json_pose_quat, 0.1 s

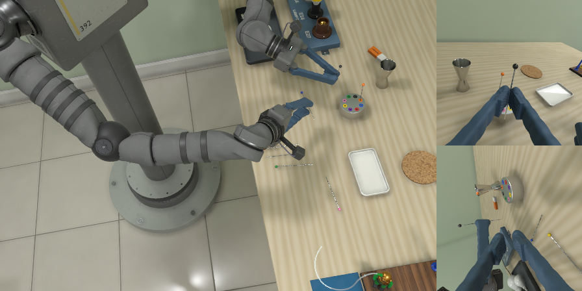R 617 207 109, 0 90 -44, -4 -44 -90, 12. L 624 327 122, 92 24 -31, 27 -96 5, 0. Camera 1006 -392 1129, -41 31 -86, 74 66 -12
{"right": {"position": [0.617, 0.207, 0.109], "rotation": [0.530, -0.848, 0.015, 0.011], "gripper": 0.012}, "left": {"position": [0.624, 0.327, 0.122], "rotation": [0.062, -0.798, -0.125, -0.586], "gripper": 0.000}}

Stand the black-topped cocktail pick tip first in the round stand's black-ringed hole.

{"right": {"position": [0.628, 0.241, 0.091], "rotation": [0.459, -0.884, 0.086, 0.007]}, "left": {"position": [0.647, 0.356, 0.109], "rotation": [0.096, -0.747, -0.113, -0.648]}}
